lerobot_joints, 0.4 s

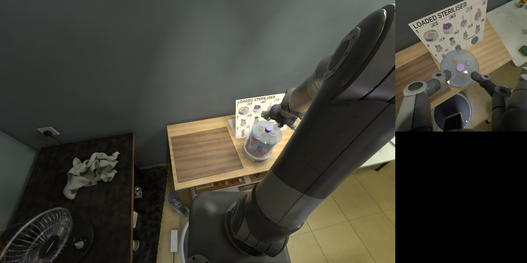R joints 25 14 -2 129 9 9 69, 536 -238 397, 44 -20 -87, -34 -94 5, 45, tips 0 -35 176, 30 125 157, 0 33 178, -30 119 162. Torso joints 956. Camera 12 157 1034, 57 1 -82, 1 -100 0
{"j1.pos": 25.3, "j2.pos": 13.6, "j3.pos": -2.0, "j4.pos": 129.3, "j5.pos": 8.7, "j6.pos": 9.5, "j7.pos": 69.3, "grip.pos": 29, "thumb_x.pos": 0.0, "thumb_y.pos": -34.9, "thumb_z.pos": 175.7, "index_x.pos": 30.3, "index_y.pos": 125.1, "index_z.pos": 156.5, "middle_x.pos": 0.0, "middle_y.pos": 33.0, "middle_z.pos": 178.1, "ring_x.pos": -30.3, "ring_y.pos": 118.9, "ring_z.pos": 162.0, "t1.pos": 955.8}

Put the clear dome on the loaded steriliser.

{"done": true}
